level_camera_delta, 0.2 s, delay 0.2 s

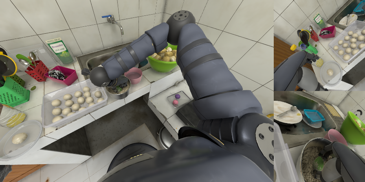R -108 423 347, -2 100 1, 38 0 92, 30, tips 15 24 124, 21 71 126, 3 66 125, -10 37 59, -21 38 54. L -431 214 29, 0 100 0, 41 0 -91, 96, tips 15 12 123, 21 -106 124, 4 -106 125, -13 -107 122, -28 -104 102. Head -24 52. Camera 637, 0 79 62, 100 0 0

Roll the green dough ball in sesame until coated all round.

R500500500500500500497t500501500i500498500m500499500r500500499l501500500 L500500500 E501500
